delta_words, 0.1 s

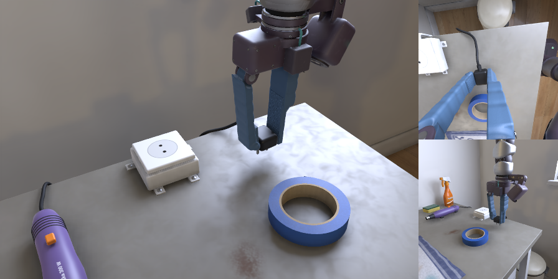R 86 369 528, -5 100 2, 87 3 50, 35. Camera 1165, -3 58 81, 100 5 0

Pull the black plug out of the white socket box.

R down 8 ccw 1 close 35
